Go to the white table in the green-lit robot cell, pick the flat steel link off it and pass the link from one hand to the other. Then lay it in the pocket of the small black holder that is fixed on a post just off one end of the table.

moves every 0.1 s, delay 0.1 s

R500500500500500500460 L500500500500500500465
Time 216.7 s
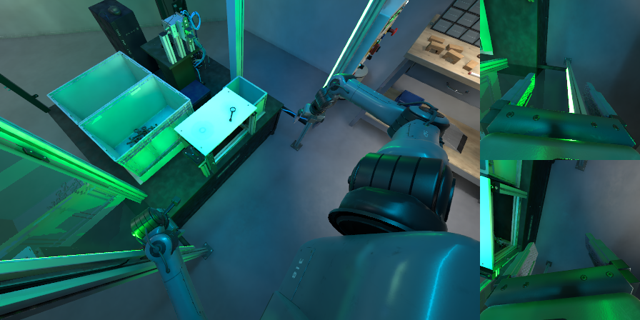C565 R587695393492599514597511478094e621600321 L436692267500600509572506430094e485648187

R498501501501500500460
R496502502501500500460 L500500501501500501500
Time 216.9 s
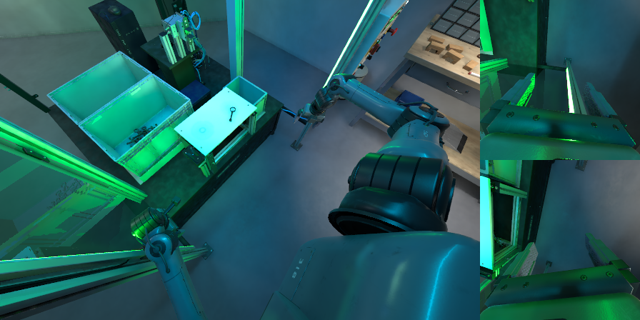C565 R586695393492599514597511478094e621600321 L436692267500600509572506430094e485648187

R488505506504499499500 L502501502503499504500
R478508511508499498500 L504502503505499508500
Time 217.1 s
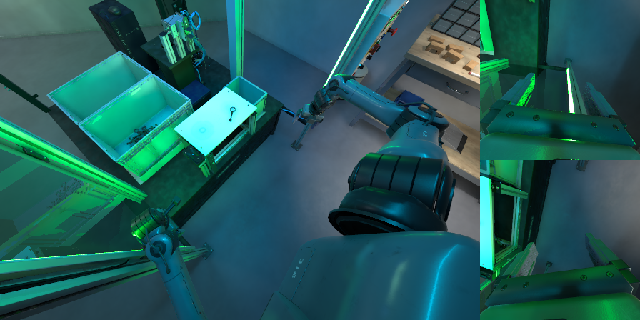C565 R585695394492599515597511478094e621600321 L436692268499599510572508431093e485648187

R468511514510499498461 L508503503507500510500
R460511516512499498500 L512503504509500511500
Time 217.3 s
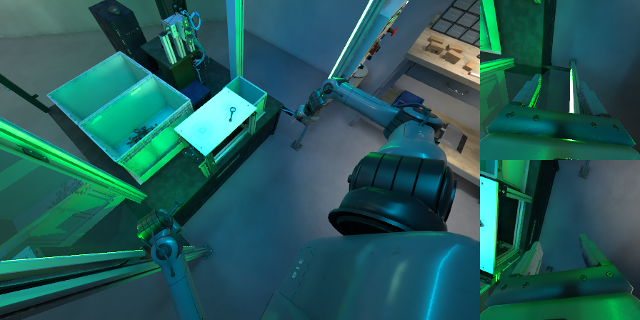C565 R579697396493597522597511480066e620602322 L438693269492599514571516432064e485649183

R455508516513500499500 L517503505510500510500
R453506514513500499500 L521502504511501509500
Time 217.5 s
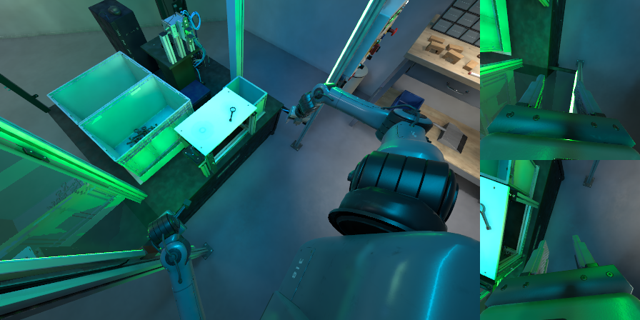C565 R570700400495595531598511481048e617604323 L441693270483596521570527433059e485650177

R453506512512500498500e480522501 L523502503511501508500
R453508510511501497500 L523503501510501506500
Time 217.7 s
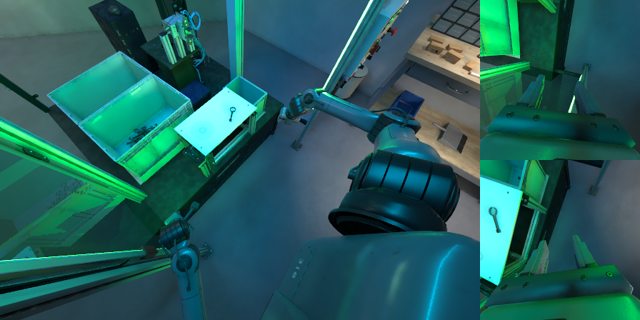C565 R560701403496592539598512482048e613608324 L446694270477593529567537435059e484650170

R453509509510502497500 L521504499508501504500
R453508508508501496500 L519505498507501504500
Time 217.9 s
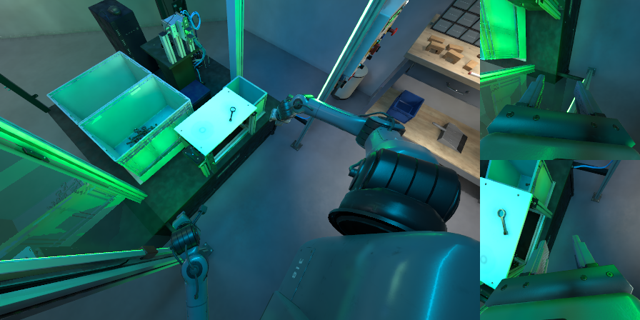C565 R549703405498589546598511482048e607614324 L451694271474590535565544438059e483650164

R456506506507500495500 L516505497506501503500
R461503504506500495500 L513504496505501502500
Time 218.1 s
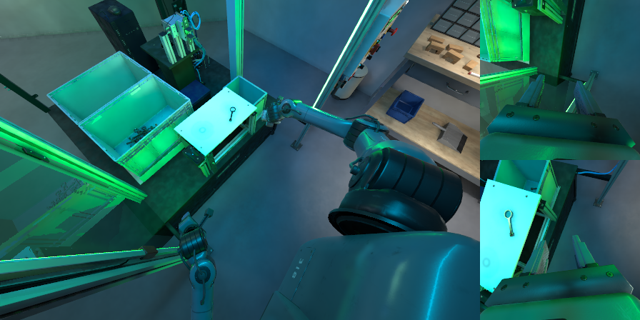C565 R539705407501586551598509482048e600618326 L455696270471587540563549439059e482650160

R473501502504501497500 L511503497503501502500
R485499502502500499500 L507502499
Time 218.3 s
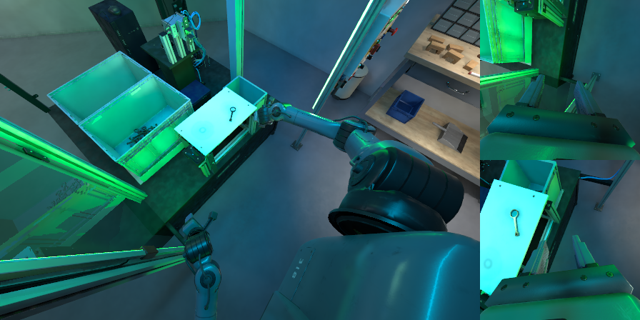C565 R531705407504584555598506482048e593621327 L457696269470585543562552441059e482650157

R494499501501500499500 L502501500501500500500e497499498
hold
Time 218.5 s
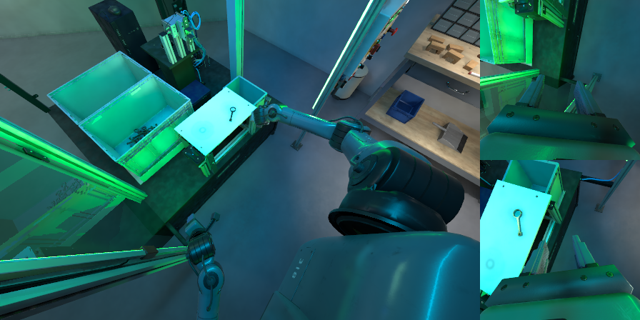C565 R529705408505583555598506482048e590622327 L458697269470585544561553441059e481649156

hold
hold
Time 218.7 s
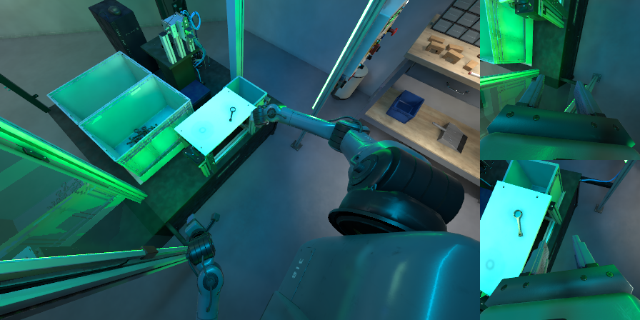C565 R529705407506583556598505482048e590622327 L458697269470585544561553441059e481649156

hold
B505499500
